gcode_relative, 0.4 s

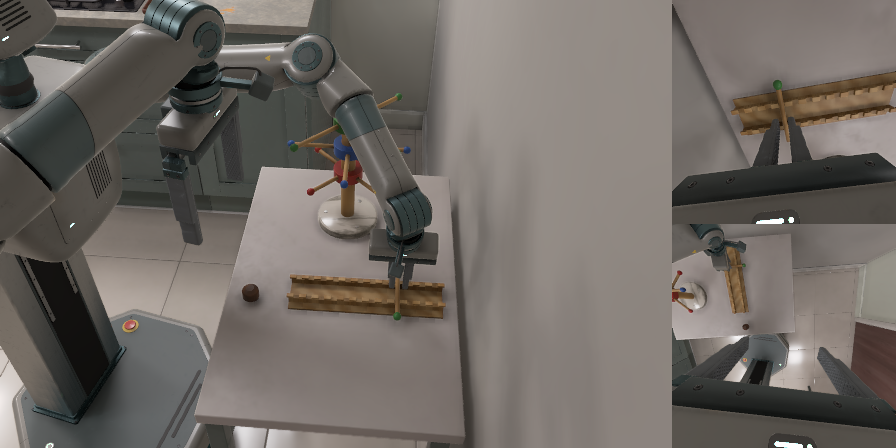R 499 -158 482, 0 0 -100, 0 -100 0, 128. L 720 143 61, -5 23 -97, -98 -20 0, 16. Base. Camera 861 -749 1082, -22 69 -69, 95 30 0

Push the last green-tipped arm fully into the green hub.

T2 G91 G1 X-0.3 Y0.3 Z-1.4 A0.2 B-0.2 C0.3 S16.2
